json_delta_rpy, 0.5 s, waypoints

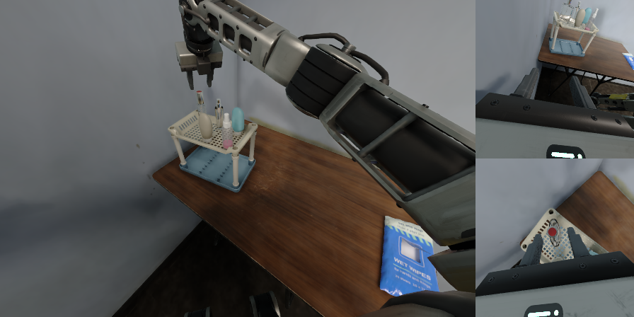R 664 1 332, 49 11 -87, 22 -98 0, 47. L 324 447 261, 62 -69 -38, -74 -67 0, 60. Base. Head -11 43. Camera 121 -15 506, 71 -14 -69, -19 -98 0

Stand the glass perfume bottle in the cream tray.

{"right": {"position": {"x": -34.6, "y": -49.2, "z": 64.7}, "rotation": {"roll": 0.1, "pitch": 0.0, "yaw": 0.0}, "grip": 0.45}, "left": {"position": {"x": -0.1, "y": -0.3, "z": 0.3}}, "head": {"pan": 0.1, "tilt": 0.0}}
